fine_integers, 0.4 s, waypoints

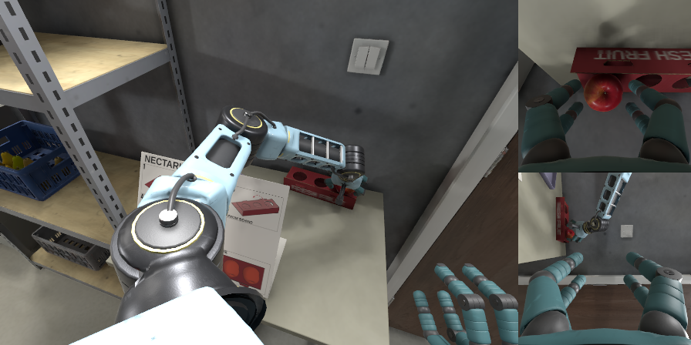R 400 119 285, 43 90 0, 0 0 100, 57, tips 19 -37 131, 19 37 131, -19 37 131, -19 -37 131. L 604 506 82, 45 36 -82, -62 78 0, 64, tips 19 40 131, 19 -40 131, -19 -41 131, -19 40 131. Base. Head 65 40. Camera 91 79 640, 33 69 -64, 90 -43 0
39972,11871,28502,4462,19800,19751,5738,1859,-3675,13095,1857,3684,13104,-1857,3658,13067,-1857,-3679,13080,60370,50649,8190,-8415,24050,2648,6357,1873,3999,13127,1857,-3978,13127,-1857,-4050,13110,-1857,4030,13083,0,0,0,11269,6933

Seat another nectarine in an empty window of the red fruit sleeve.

39946,11908,28508,4470,19798,19749,5733,1859,-3741,13091,1857,3733,13097,-1857,3712,13060,-1857,-3688,13075,55906,51800,12998,-6586,25575,3985,7532,1873,4599,13127,1857,-4578,13127,-1857,-4555,13110,-1857,4531,13083,-38,64,-9,11251,6936
